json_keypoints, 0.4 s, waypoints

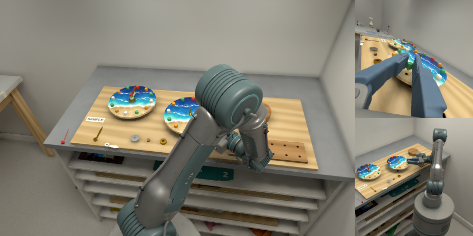R 458 -86 105, 57 82 -4, 82 -57 0, 14. Base. Camera -201 -171 789, 68 19 -71, 21 -98 -5
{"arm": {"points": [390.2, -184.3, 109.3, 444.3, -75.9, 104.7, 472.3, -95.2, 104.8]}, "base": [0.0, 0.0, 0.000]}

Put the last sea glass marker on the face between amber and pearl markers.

{"arm": {"points": [390.3, -184.2, 103.1, 446.0, -76.9, 98.8, 470.9, -94.1, 98.7]}}
